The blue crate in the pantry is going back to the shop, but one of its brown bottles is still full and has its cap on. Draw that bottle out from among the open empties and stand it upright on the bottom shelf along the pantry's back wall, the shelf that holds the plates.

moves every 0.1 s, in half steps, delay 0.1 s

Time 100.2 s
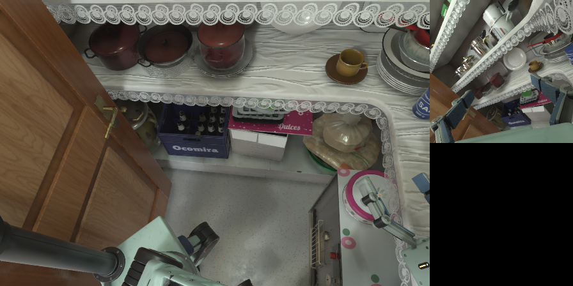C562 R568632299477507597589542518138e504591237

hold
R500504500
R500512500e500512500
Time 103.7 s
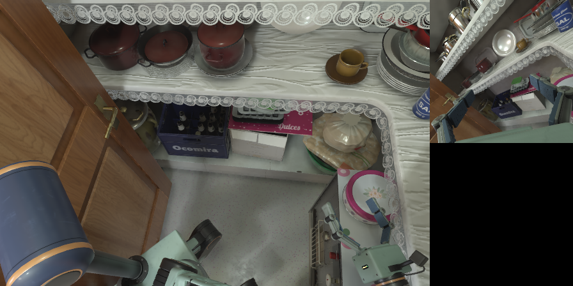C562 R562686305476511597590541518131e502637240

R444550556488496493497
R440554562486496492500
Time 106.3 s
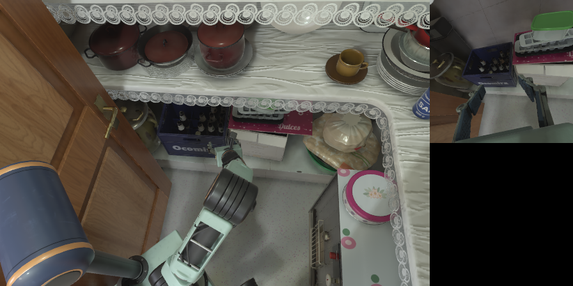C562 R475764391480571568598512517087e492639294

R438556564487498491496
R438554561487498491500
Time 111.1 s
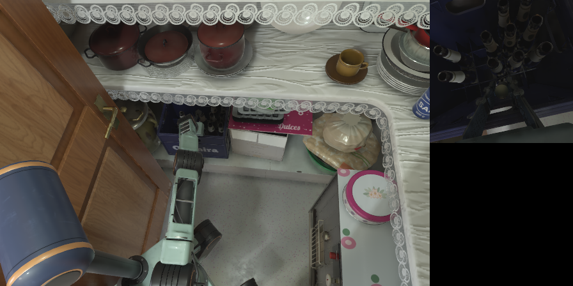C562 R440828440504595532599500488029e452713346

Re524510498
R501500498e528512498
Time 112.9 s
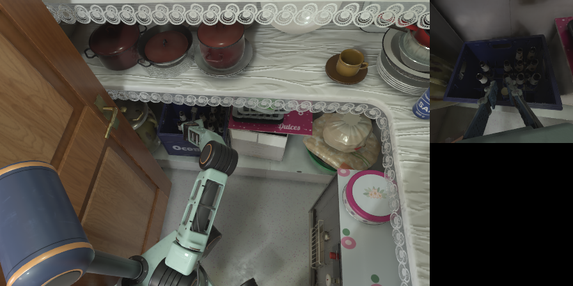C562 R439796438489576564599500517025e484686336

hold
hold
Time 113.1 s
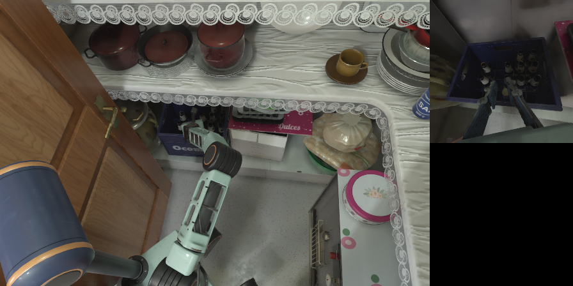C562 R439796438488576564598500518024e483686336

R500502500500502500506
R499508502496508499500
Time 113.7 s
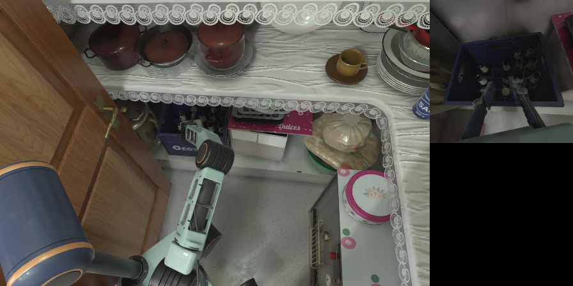C562 R439799439494580560600501507040e477686339

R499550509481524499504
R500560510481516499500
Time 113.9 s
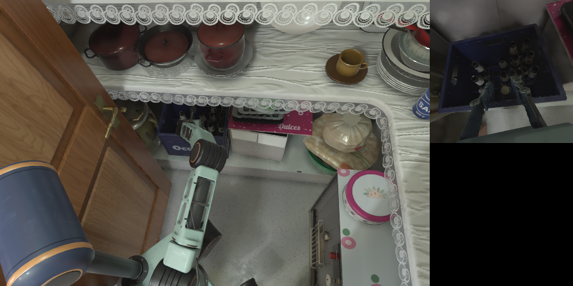C562 R439805440502585553600501495050e470693342

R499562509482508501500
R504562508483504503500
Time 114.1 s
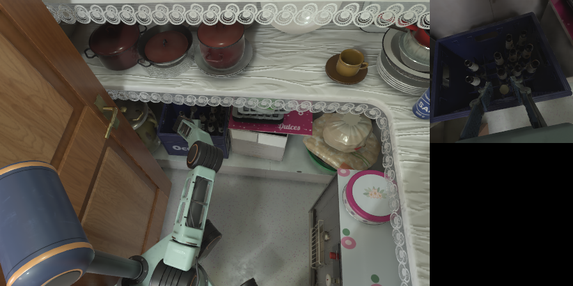C562 R439811441505588546600500490050e468702344

R502560507484502501500
R501550506487500501500
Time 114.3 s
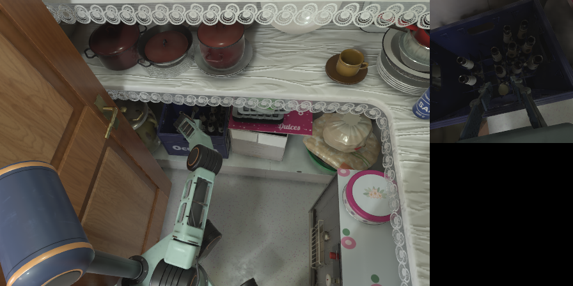C562 R439816442504591542599500489050e467707344

R502542504490500500500
R502532504493500500500
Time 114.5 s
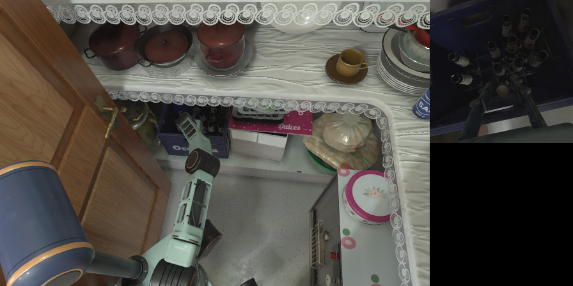C562 R439823442504593536599500489050e463718345

R500526500494500501500
R500514500
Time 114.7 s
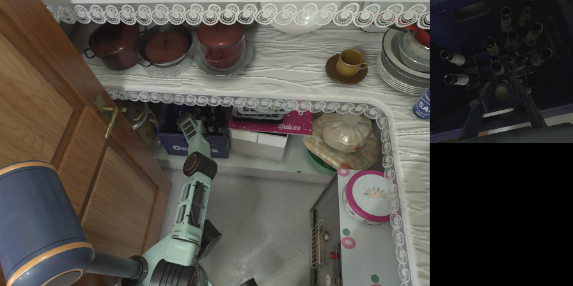C562 R439826442504594533599500489050e460722344

hold
hold
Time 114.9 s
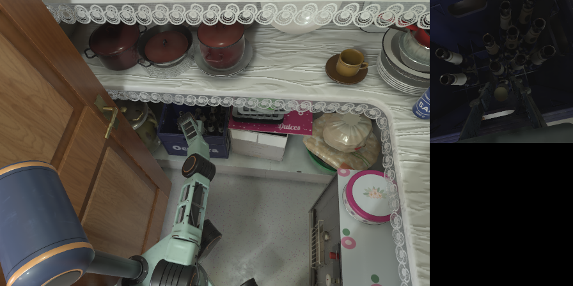C562 R439828442503595532599500489050e460723344

hold
R501500498500500500492
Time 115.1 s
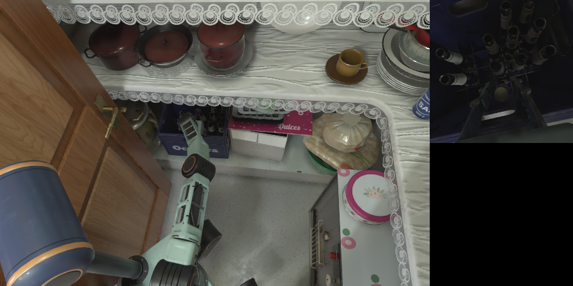C562 R439828442503595532599500489050e460723344

R500500497500500500474
hold
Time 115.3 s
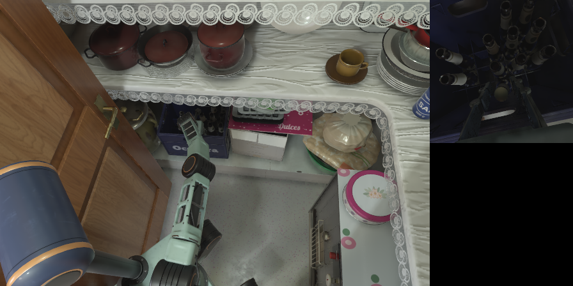C562 R439828442503595532599500489050e460722344

hold
hold
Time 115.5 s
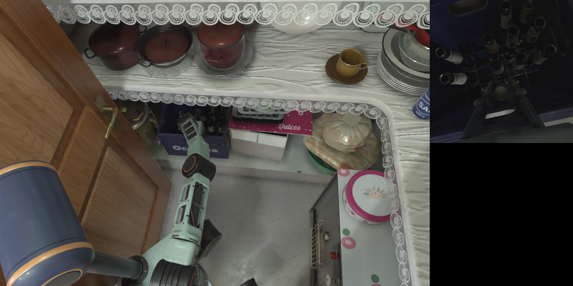C562 R439828442503595532599500489028e460722344

hold
hold
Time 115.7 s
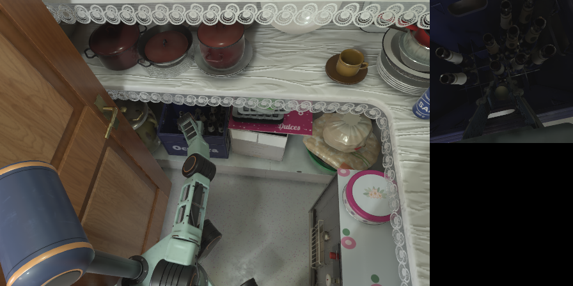C562 R439828442504595532599500489028e460722344

R500500500500500500495
hold
hold
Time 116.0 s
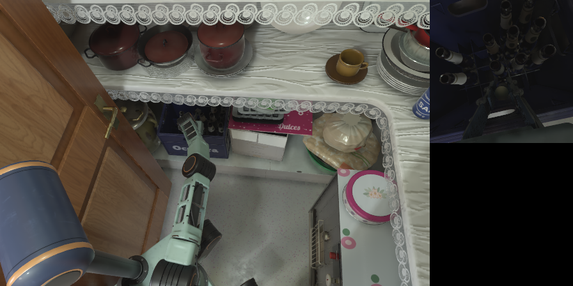C562 R439828442504595532599500489028e460722344

hold
hold
R500486500503500500500
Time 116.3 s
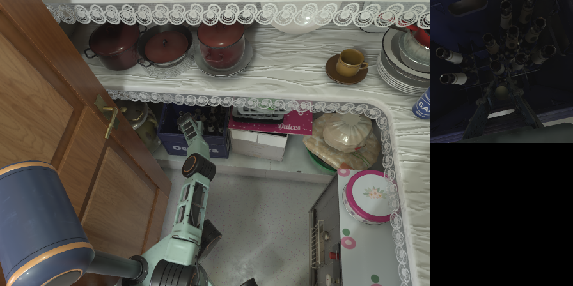C562 R439828442504595532599500489028e460722344

R500472500508498499500
R499448502513496499500
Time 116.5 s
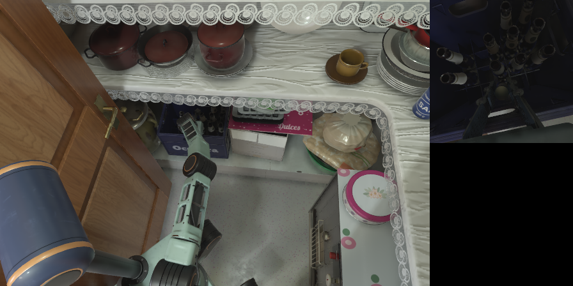C562 R439825442504594535599500489028e463718345

R497434500516496499500
R498422499520494500500
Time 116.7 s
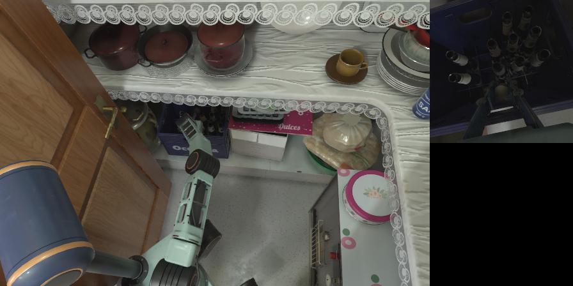C562 R438819442504591541600500491028e466709344

R500424497521494498500
R499422494524494498500
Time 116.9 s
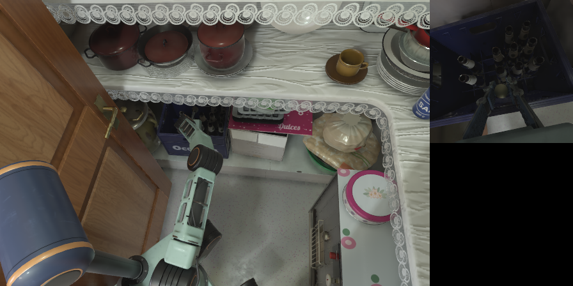C562 R439811441503588548600500493028e469699343

R498428493524492498500
R499442494520494500500
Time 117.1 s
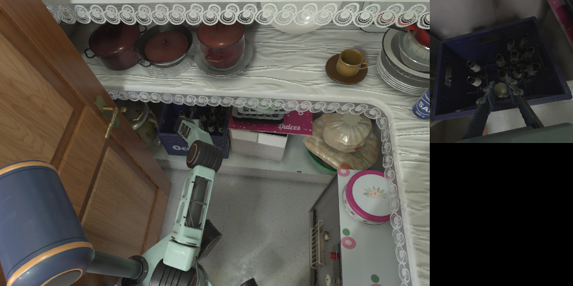C562 R439805441503584555600500495028e469694342

R496460495513496499500
R498478499
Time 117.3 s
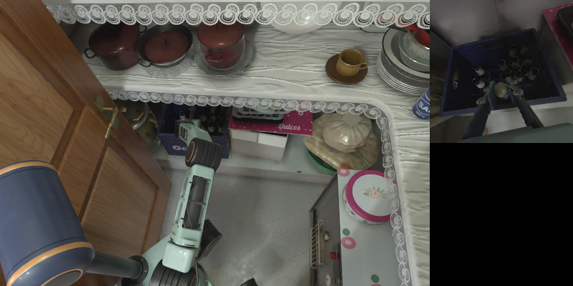C562 R438799440501580560600500497028e470686341

R498492499
hold
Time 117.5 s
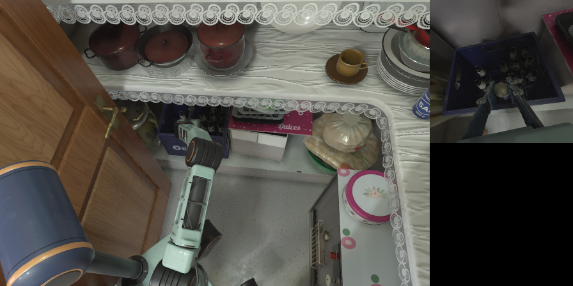C562 R438798440501579561600500498028e470684340

hold
R501482498508500499500
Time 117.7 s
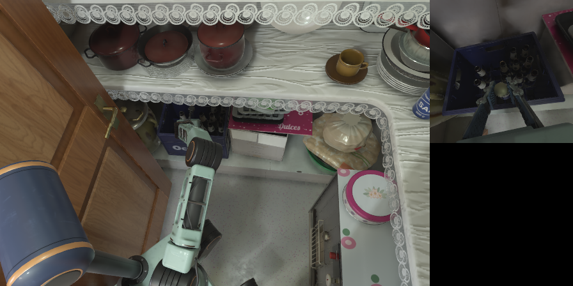C562 R438798440501579561600500498028e470684340

R501466496517498500500
R502446494527498500500
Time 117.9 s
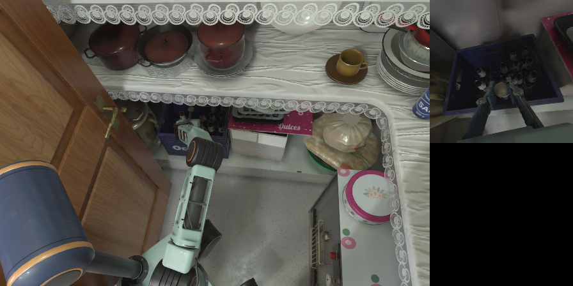C562 R438794440501575566600500498028e473683339

R501434491532498501500
R499420492534496500500
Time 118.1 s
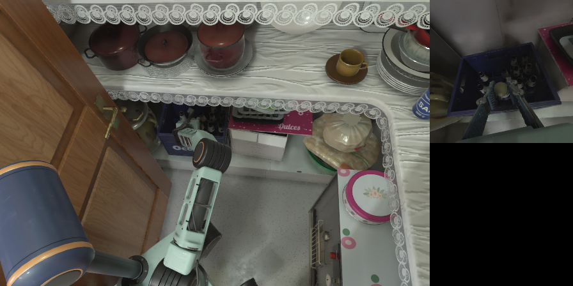C562 R438788439501567574600500499028e480682336

R499412492537496500500
R498406489534496500500
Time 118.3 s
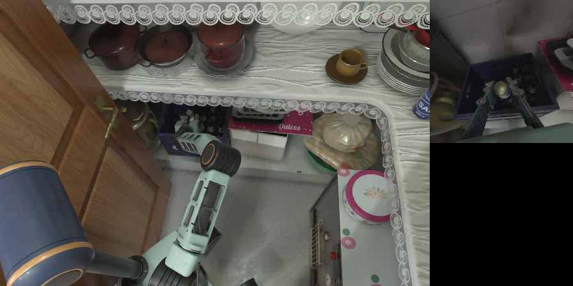C562 R438778438500557582600500500028e486681333

R499408484532496501500
R506416465527498500500
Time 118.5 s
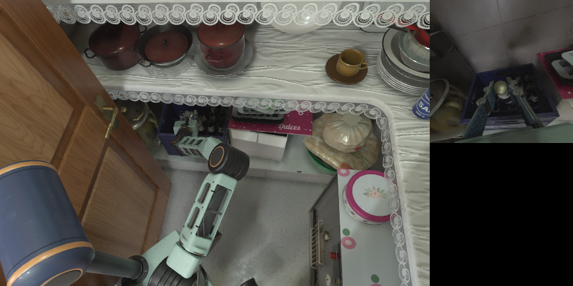C562 R438768436498547588600500502028e491679330

R512434442520498500500
R520456418513498499500
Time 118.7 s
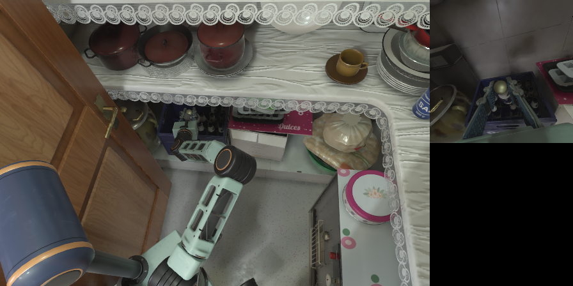C562 R439761430498540592600500502028e496676326

R526476403e540466452
R530488398
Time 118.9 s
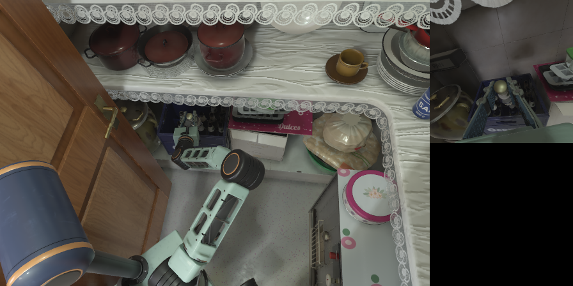C562 R442758419497537593600500503028e500673320

R533484398
R538472404
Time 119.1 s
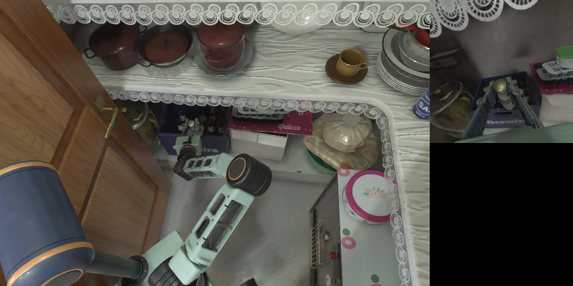C562 R446756408497538593600500503028e504669314

R542456412
R550438428500502500500e512422409
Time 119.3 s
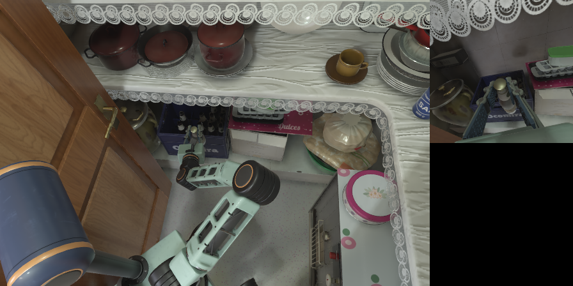C562 R450752399497538593600500503028e508663306

R553422444501504498500
R553414465
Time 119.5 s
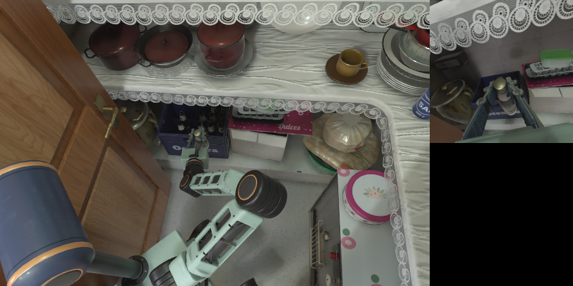C562 R456743392498537593600500502028e508653295

R554408480500504500500
R555400488500504500500
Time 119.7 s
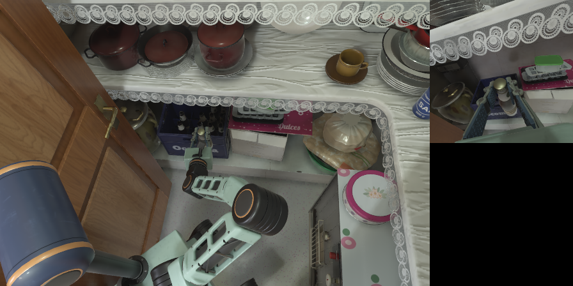C562 R460737390499538593600500501028e506648289

R551400491501504498500
R550402492
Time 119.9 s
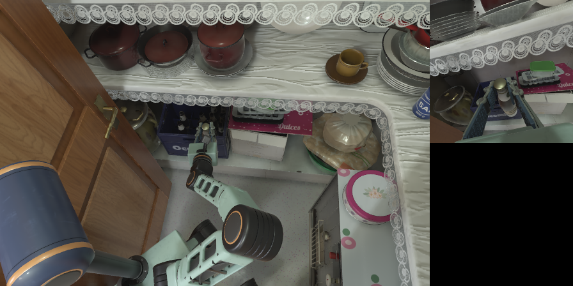C562 R467723389500539592600501500028e498635270

R553400492504504498500
R553400492504504498500
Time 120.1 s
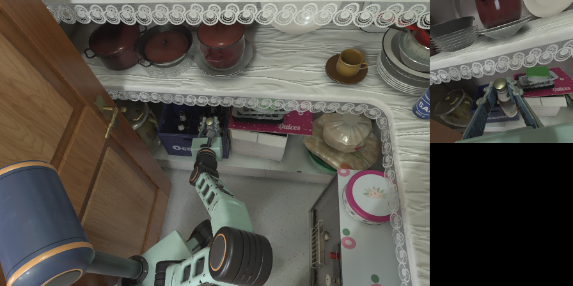C562 R472713388501538592600501499028e493630258

R553400492503504500500
R551400491503504500500
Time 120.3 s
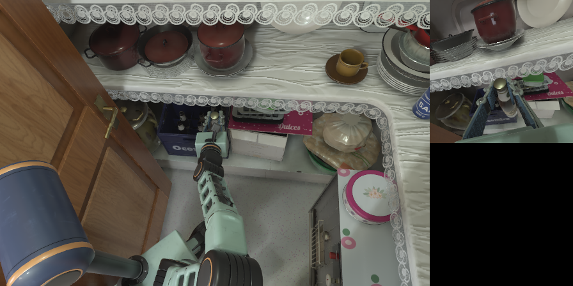C562 R476705387502538592600500498028e491629254

R551398491504504498500
R551398491504504498500
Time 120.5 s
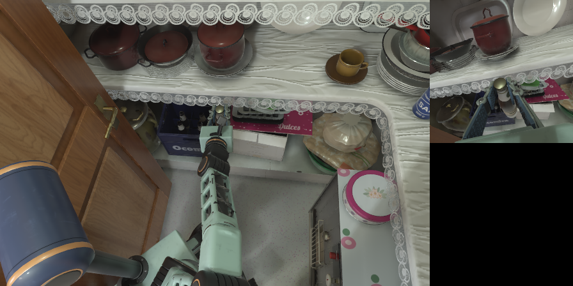C562 R483692386503538592600500496028e484627242

R551400491503504500500
R553398492503504500500
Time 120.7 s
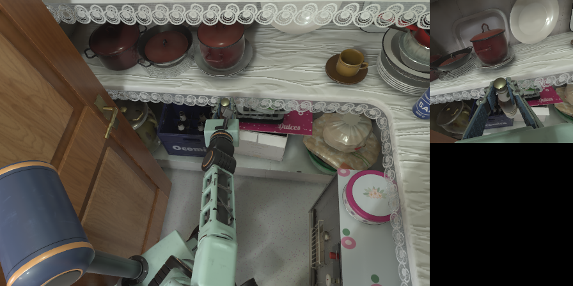C562 R489681385505538592600500495028e480626237

R550400492503504500500
R551400491503504500500e477496483
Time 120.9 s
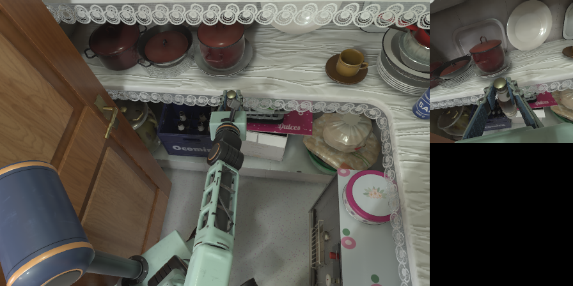C562 R494671384505538592600500494028e476625235

R550402492503504500500e484498491
R554404497501504498500e490496503
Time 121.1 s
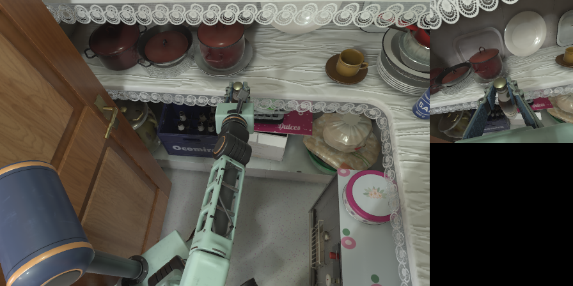C562 R500660384507538592600500493028e474625234

R554410507501504498500e493494520
R559432531
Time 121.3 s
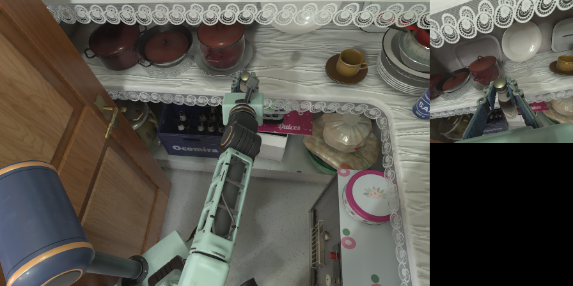C562 R506650384508539592600500492028e473624236

R560458554502504501500
R548486563500506500500e498488578
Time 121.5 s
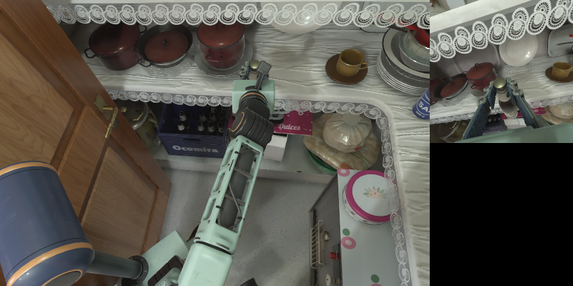C562 R511646388508539592600500491028e474624239

R536498559e494490572
R532506558498504499500e509498566
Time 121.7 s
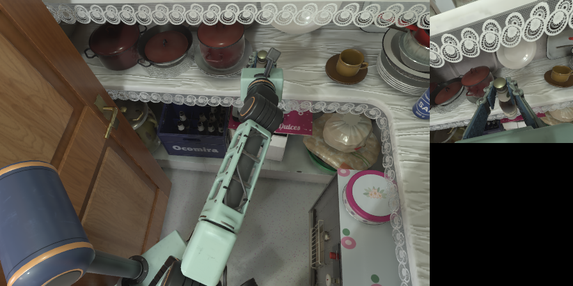C562 R515645395509539592599500490028e474623248

R535508558498504499500e527508562
R535510560500504500500e535514560
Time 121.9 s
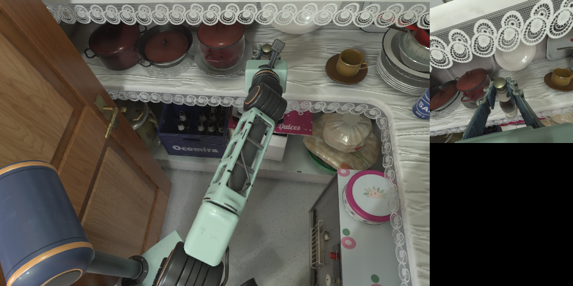C562 R520646402511540591599500489028e477623258

R536512563499504502500e538520560
R536514563497504500500e540524564
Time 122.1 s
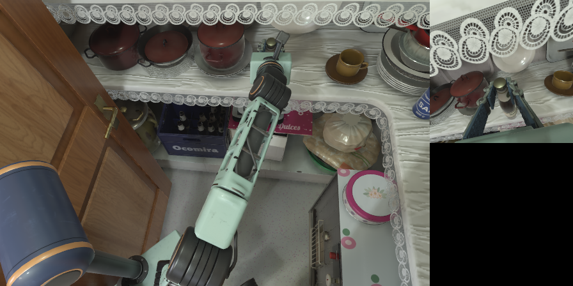C562 R524647409511541590599500487028e481625265

R527512554498504499500
R521508540
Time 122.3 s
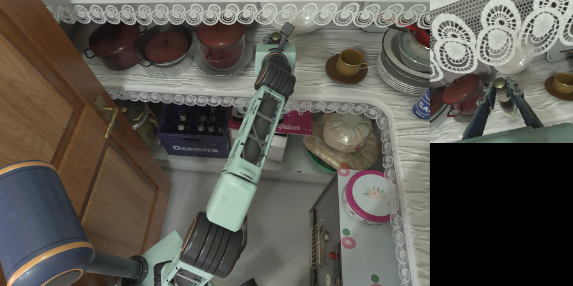C562 R526649414512542590599500487028e484626269

R512504521
R505502506
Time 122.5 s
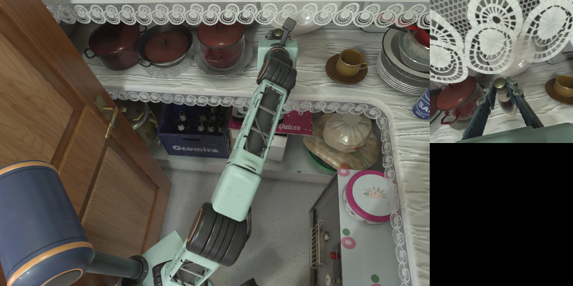C562 R528650418513542590599500486028e486629274

hold
hold
